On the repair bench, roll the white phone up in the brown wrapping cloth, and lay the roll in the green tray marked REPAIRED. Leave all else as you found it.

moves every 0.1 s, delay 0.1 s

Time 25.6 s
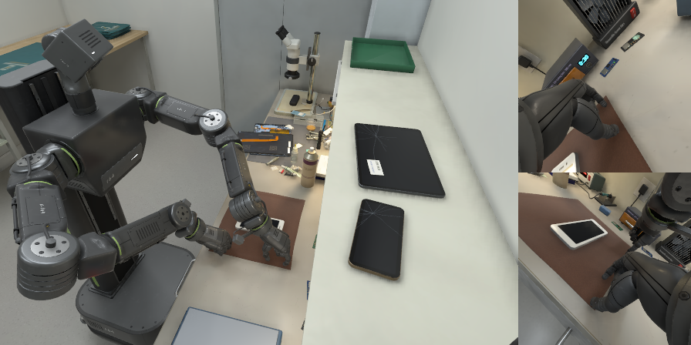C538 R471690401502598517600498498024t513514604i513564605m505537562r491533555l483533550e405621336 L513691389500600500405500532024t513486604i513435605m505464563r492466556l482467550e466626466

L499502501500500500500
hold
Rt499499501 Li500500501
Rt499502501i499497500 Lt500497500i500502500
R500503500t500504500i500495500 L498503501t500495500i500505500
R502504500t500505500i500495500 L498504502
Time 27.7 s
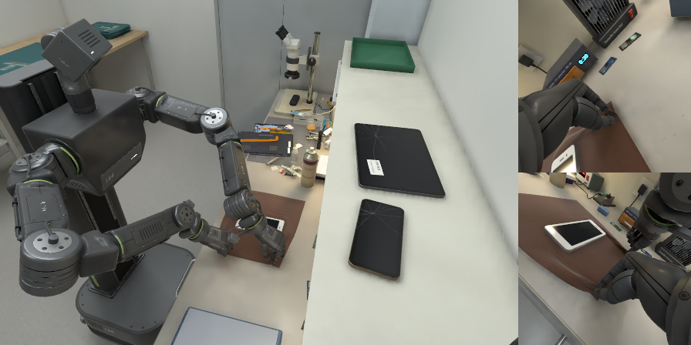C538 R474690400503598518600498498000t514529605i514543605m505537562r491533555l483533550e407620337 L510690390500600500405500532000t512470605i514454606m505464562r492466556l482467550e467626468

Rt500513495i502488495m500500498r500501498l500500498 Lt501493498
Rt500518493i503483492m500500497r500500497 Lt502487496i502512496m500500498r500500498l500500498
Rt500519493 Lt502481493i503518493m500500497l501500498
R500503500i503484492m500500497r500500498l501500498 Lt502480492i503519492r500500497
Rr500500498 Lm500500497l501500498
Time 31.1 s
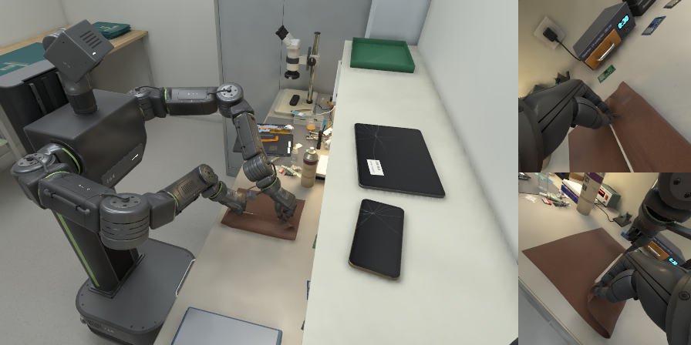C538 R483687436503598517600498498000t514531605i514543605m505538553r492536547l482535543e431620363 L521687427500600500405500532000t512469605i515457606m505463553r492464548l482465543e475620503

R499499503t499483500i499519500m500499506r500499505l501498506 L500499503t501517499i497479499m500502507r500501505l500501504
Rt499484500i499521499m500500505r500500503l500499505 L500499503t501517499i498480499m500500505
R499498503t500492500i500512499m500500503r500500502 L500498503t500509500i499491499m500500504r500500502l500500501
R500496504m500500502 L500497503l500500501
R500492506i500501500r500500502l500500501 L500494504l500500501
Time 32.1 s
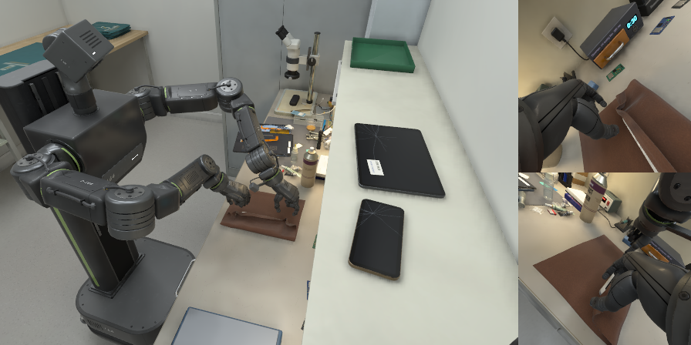C538 R484682443502598517600498498024t513514605i513565605m505537562r492534556l482533550e433618367 L523682432500600500405500532024t513486605i512435605m505464562r492466555l482467549e474617507

R512504559 L519502555
R512509558 L519507557e493505538
R510513552e513526548 L518512553500499499500e493505532
R506517535e507535532 L512516537
R502519519e502539516 L506519520
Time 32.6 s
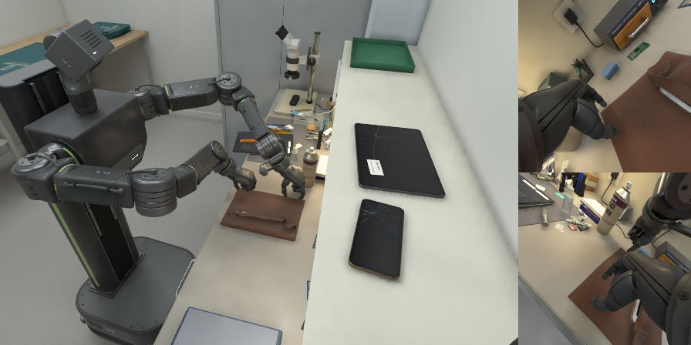C538 R489685464502599517600498498024t513514605i513565605m505537562r492534556l482533550e440621385 L531684452500600499405500531024t513486605i512435605m505464562r492466555l482467550e472617522

R500519506e499534505 L501519507501500500500
R499516501e498528502 L499517502
R499511500 L499511500
L499505500
hold
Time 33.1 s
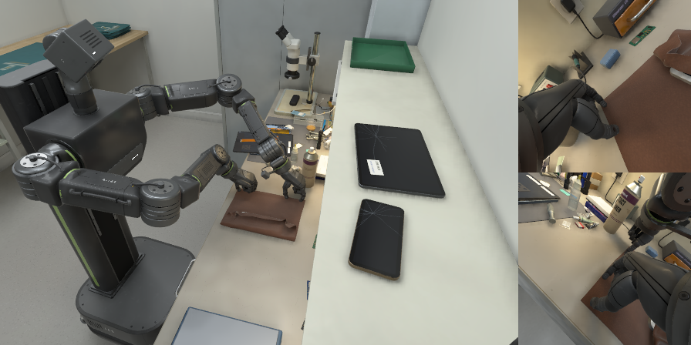C538 R489690467502598517600498498024t512514605i513565605m505537562r492534556l482533550e440633389 L532690456500600500405500531024t513486605i512435605m505464562r492466555l482467550e471620524

hold
hold
L499502500
L499503500
Li501500501
L499504500
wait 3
Rt501499500
Li500499500
hold
hold
Rt500504500i499495500 Lt500495500i500506500
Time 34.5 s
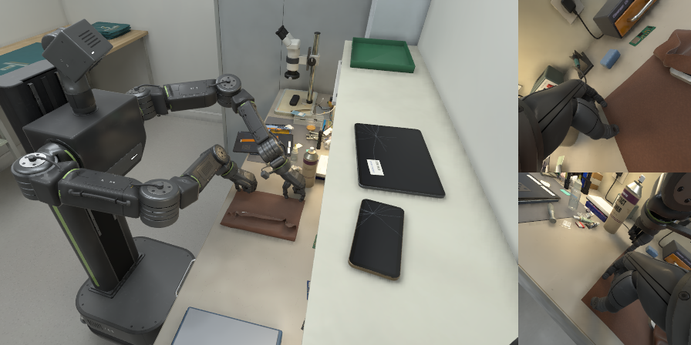C538 R489690467502598517600498498024t512514604i513565605m505537562r492534556l482533550e440634389 L532690456501600500405501531024t513486605i513436606m505464562r492466555l482467550e472620523

R501504499 L498503500
R502503499i500495500 L497504501i500507500
R503503498t500504500i500494500 L496504501t500495500i500507500
R503504498 L495504501t500495500i500507500
R503504498t500504500i500494500 L495504501t500495500i501508500
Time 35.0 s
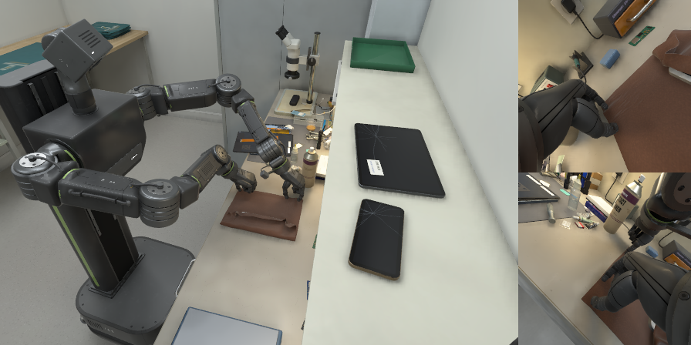C538 R490690467502598517600498498019t513516604i512559606m505536562r492534556l482533550e440634389 L531690456501600500405501531017t513483605i512442606m505464562r492466555l482467550e471620524

R503503498i501494500 L495504501t500495500i501508500
R503503498i500494500 L496504501t500494500i501508500
R503504498t499504500i500493499 L496504501i501509499
R503504499t499504500i500493499 L495504501t500494500i501509499
R503504499t499504500i501493499 L495504501t500493499i501508498
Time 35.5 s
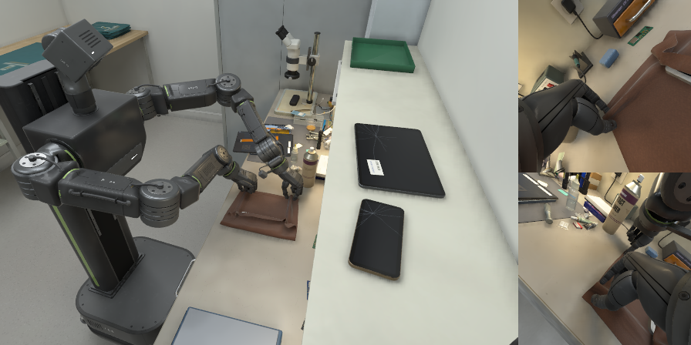C538 R491690467503598517600498498013t514519604i513552606m505536562r492534556l482533550e440634389 L530690456501600500405501531006t512477605i513453606m505463562r492466555l482467550e471620525

R503503499t499504500 L495504501t500493500i501506499
R503503498t499505500i501495500 Lt501494500i501505499
R502504498 Lt501494499
Rt499505500i501496500 Lt500496499i500502499
Rt499505500i501496499 Lt501490497i501508497m500500499r500500499l500500499
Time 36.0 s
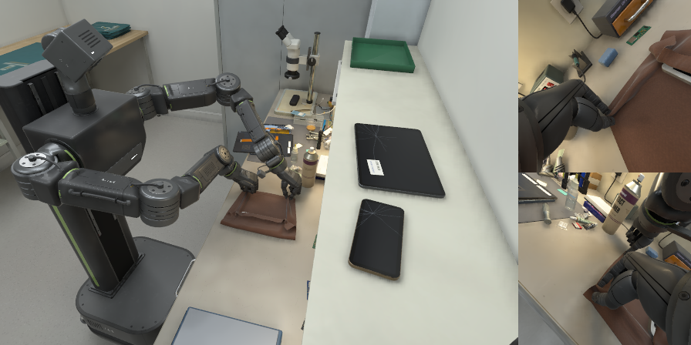C538 R492690466502598518600498498006t514522604i514545605m505536562r492534556l482533550e440634389 L528690457500600500405500531000t512472605i514458605m505463562r492466555l482467550e471620526

Rt498505500i500496499 Lt501485495i502513495m500500497r500500497l500500498
Rt498505500i500497499 Lt502481494i503516493
R500503499t499505500 Lm500500497l500500498
Rt498505500i500498500 Lm500500497r500500498l501500498
Rt498500500 Lr500500498
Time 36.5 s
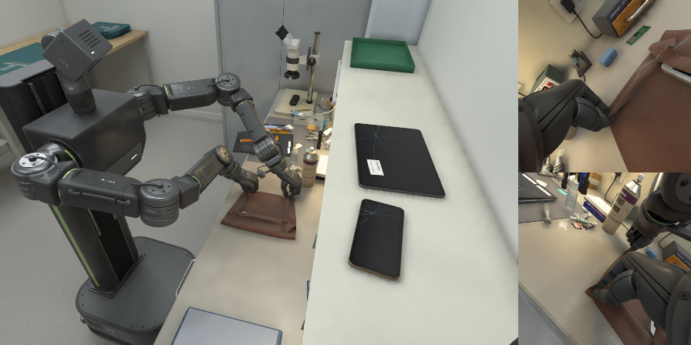C538 R492690466502598518600498498000t514527605i514542605m505537562r492534556l482533550e440634389 L528690457500600500405500531000t512471605i515458605m505463559r492466552l482467547e471620526

Li503517492m500500497r500500498l500500498
Rt499503499i500499500 Lr500500498l500500498
Rt499509498i501495498r500500499l500500499 Lm500500498r500500498
Rt500515496i502489496m500500497r500500497l501500498 Lm500500498r500500498l500499498
R499500498t501518494i503485493 L499501499r500499498
R499495496t501519494i503485493l501500498e499503496 L499495497m500499498
R497487493t500519494m500500497r500500498l500500498e499498492 L499487494l500499499
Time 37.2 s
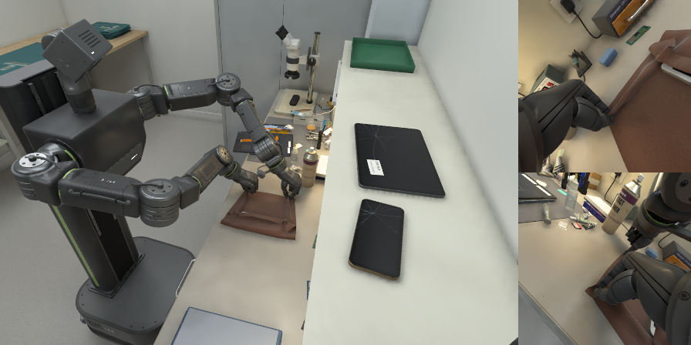C538 R492690466502598517600498498000t514529605i515541605m505537560r492534553l483533549e440634389 L528690457500600500405500531000t512470605i514457605m505463554r492466548l482466544e471620526

R495477489r500500498l500500498e498494486 L498477489r500499499
R491468482m500500497r500500498l500500498e497486479 L495467481
R488462474m500500497r500500498l500500498e495481472 L493461473
R487461466r500500498e492476465 L491460465r499499500
R486465459m500500498r500500498l500501498e489473460 L489464457
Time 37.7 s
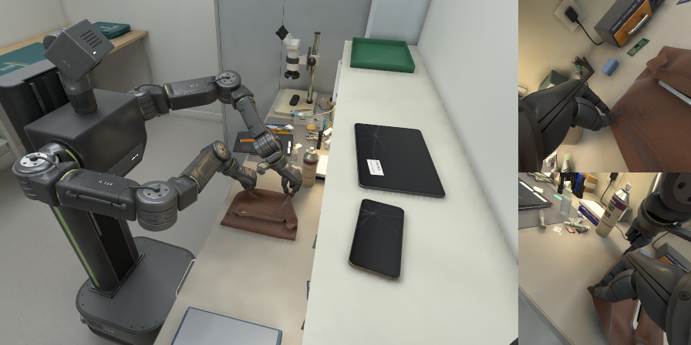C538 R490682462503598517600498498000t514531605i514543606m505537556r492534551l482533546e439631383 L528682452500600500405500531000t512470605i514457605m505462553r492465547l482465543e471616524

R485472453m500501498r500501498e483475454 L487471452
R483481448 L485481447
R483492446l500501499 L484491445
R483503445r499501499 L484502445
R484514449 L485513448
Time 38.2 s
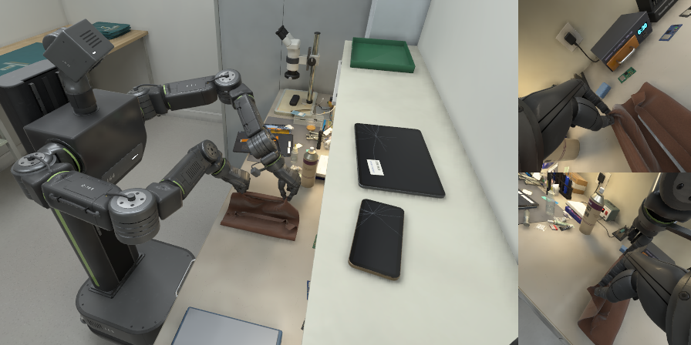C538 R485672444503598517600497498000t513531605i514544606m505538553r492535548l482534543e433622366 L523672434500600501405500531000t512470605i514458605m505462553r491464547l482465543e473611510

R485523454 L486523454e501513456
R488529463r500501499 L488529462
R490531472 L491531472
R493529481 L494528480
R494525487 L496524486
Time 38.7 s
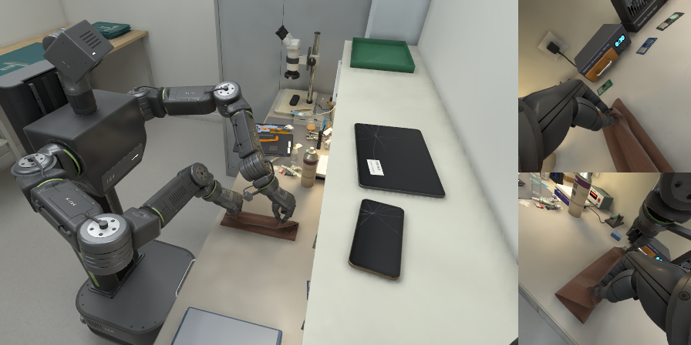C538 R480680427503598518600498498000t513531605i514544606m505538553r492536547l482535543e423626352 L518680417500600501405499531000t512470605i514458605m505462553r491464547l482465543e474616494

R496519492 L497518491
hold
L499505498
hold
hold
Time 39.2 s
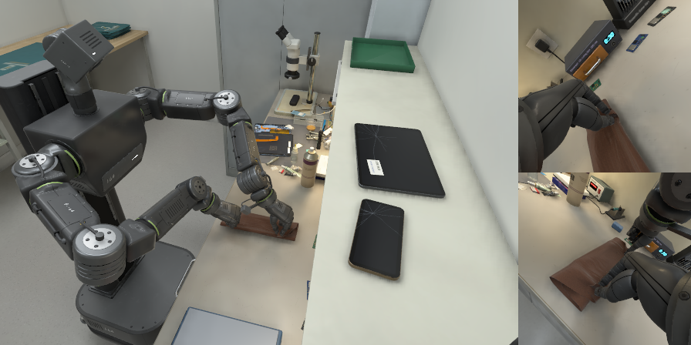C538 R479687423503598517600498498000t513531605i514544606m505538553r492536547l482535543e420630349 L518687413500600501405500531000t512470605i514458605m505462553r491464547l482465543e474620490

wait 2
R499499500t500512495i502487494m500500501r500500501 L499499500t502488496i502510496m500500501l500500501
R499499499t500497499i500504500m500499504r500500503l500500502 L499499499t501510502i499486503m500501504r500500501l501501503
R499498498t499481500i499521500m500499507r500499505l501498506 L499499498t501533500i498461501m500500505r500501504l501502505
R499498498t500477500i499523500m500499507l500499504 L498498498t500540498i498459499m500501507r500502507l501502505
R499498498t499481500i499522499r500499503 L498498498t501537494i500468496m500501504
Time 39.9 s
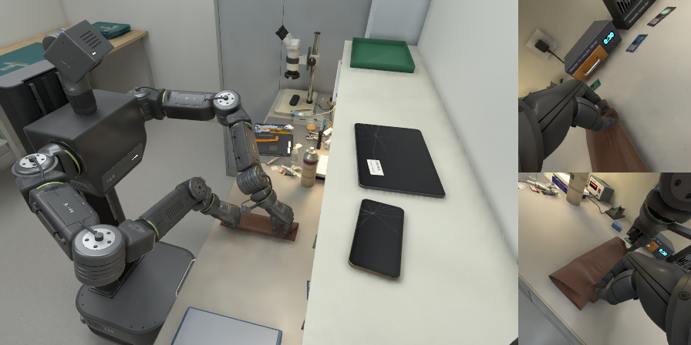C538 R479687422503598517600498498003t513527604i513549606m505537557r492536550l482534545e420630349 L518687412500600500405500531015t512481607i513443608m505463556r491464549l482466545e474620489

R498498498i500511499l500500501 L498498498t500516496i500485496m500500504l500501502
R498496497m500500502r500500502 L498497497t500504499i500494498r500500502
R497492495t500499500l500500501 L498496496t500498501l500500501
R494486492r500500502l500500501 L497489494m500500501
R489482491501498499500l500500501 L496483492500502500500
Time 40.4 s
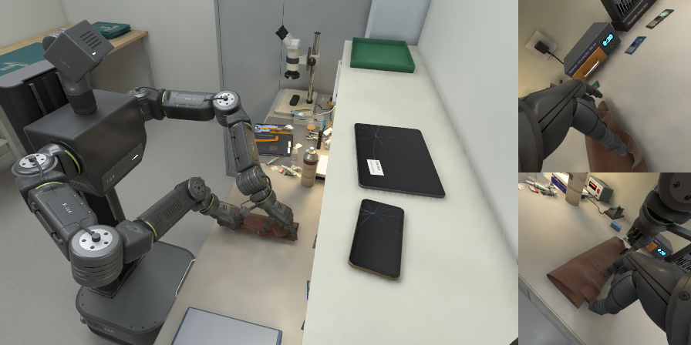C538 R479686421503598517600498498032t512508604i513570605m505536562r492535554l482533548e419630348 L517687411500600500405500531062t513512603i513411604m505463562r491466555l482468549e474620488

R482483493503493498500 L494480494500507500500
R475488496505488497500r500499501l501500501 L492481499500513500500e501490509
R469494500507483496500 L490486505500519500500e502490518
R465499503508480495500 L489490511499523500500
R463501504508478494500 L488493514499525500500
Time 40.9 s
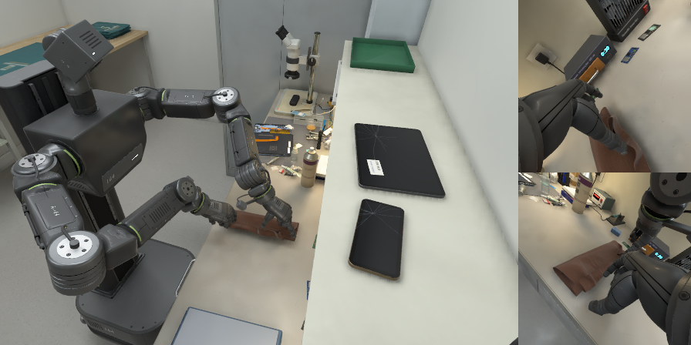C538 R472681419503598522600495507032t512508605i513571605m505536563r492534556l482533550e412627341 L515680409500600501409500541061t513511603i513411604m505463562r491466555l482467550e474617490

R462501505509477494500 L488494515500526500500
R462501505509477494500 L488494515500526500500
R462501505509477494500 L487494515500526500500
R464501505509479494500e472498487 L487494515500526500500
R467502505508481495500 L487494516500526500500
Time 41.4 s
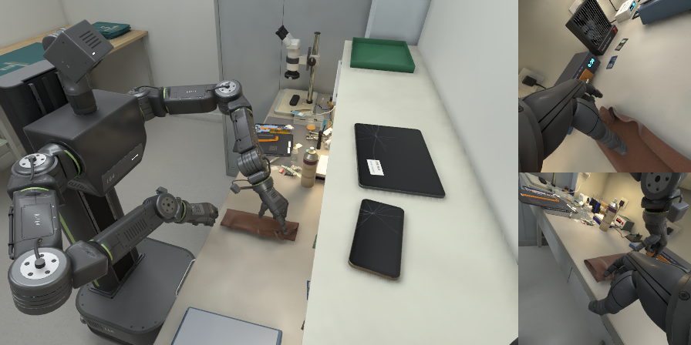C538 R458681421503594533592485535032t512508605i513571605m505536563r492534556l482533550e399630333 L511678414501600500428500569061t513511603i513411604m505463562r491466555l482467550e474616502

R474501504507485496500 L488495516500526500500
R482501503505489497500 L488496516499526501500
R489500502 L489496515499526501500
L488496514499526501500
L489497513500527501500
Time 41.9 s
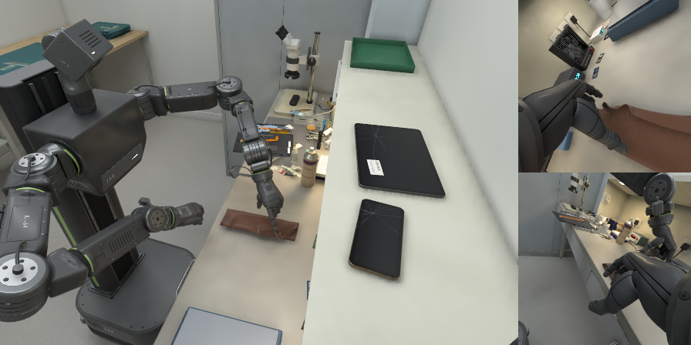C538 R448682422501591542583476551032t512508605i513571605m505536563r492534556l482533550e392628330 L506676420500600500456500590061t513511603i513411604m505463562r491466555l482467550e474617511

L489497513500527501500e499511510
L490499511500527502500e499512507
L492500510500526502500
L494503508500526503500
L496506506500526504500
